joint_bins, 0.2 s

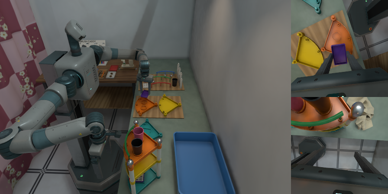R joints 82 96 -71 117 95 -99 21, 384 -580 256, 0 0 -100, 0 -100 0, 128. L joints 65 47 -70 129 77 -102 -22, 465 218 124, 0 1 -100, -99 17 0, 57. Torso joints 753. Base. Camera 668 -1091 1031, -12 80 -59, 99 14 -2

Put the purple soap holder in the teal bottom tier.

128 128 128 128 128 128 128 255 140 104 111 118 128 131 148 108 128 128 128 128
